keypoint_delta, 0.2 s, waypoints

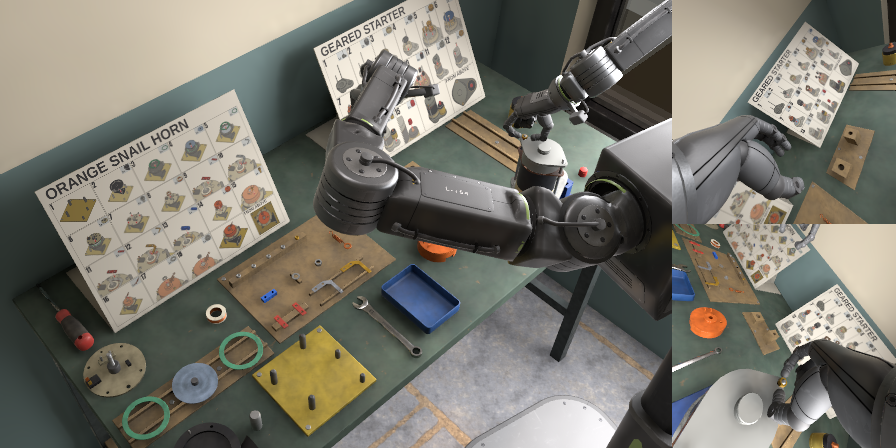R 367 983 1112, 4 100 1, -92 3 38, 9, tips 15 24 91, 18 54 92, 5 37 54, -8 34 49, -18 34 44. L 66 892 1052, 0 100 0, 25 0 -97, 37, tips 13 -14 105, 20 -64 105, 6 -64 106, -8 -34 55, -18 -32 50. Base. Camera 1164, -1 74 67, 100 1 0

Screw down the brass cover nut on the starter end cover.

R498499500501500524492500479t500499500i497501499m500500507r500500505l501497504 L501500500499501496496500505t501500500i501500500m500500500r500500500l500500499 B499499499
